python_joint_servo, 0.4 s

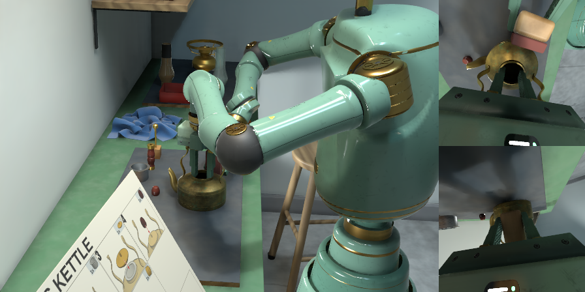R joints 74 41 -100 123 -161 31 -150, 408 17 64, 29 79 -55, -94 33 -1, 40. L joints 80 30 -80 110 -145 119 -69, 439 98 87, -1 1 -100, -96 29 1, 29. Torso joints 283. Base. Camera 360 1313 681, 3 -92 -39, -100 -5 4
right.servo_j([1.293, 0.715, -1.748, 2.145, -2.818, 0.545, -2.624])
right.gripper.move(0.040)
left.servo_j([1.404, 0.518, -1.391, 1.916, -2.539, 2.075, -1.209])
left.gripper.move(0.029)
torso.move(0.283)
base.move(0.000, 0.000, 0.000)

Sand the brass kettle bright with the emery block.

right.servo_j([1.281, 0.714, -1.746, 2.137, -2.822, 0.536, -2.626])
right.gripper.move(0.030)
left.servo_j([1.397, 0.517, -1.382, 1.921, -2.552, 2.088, -1.135])
left.gripper.move(0.039)
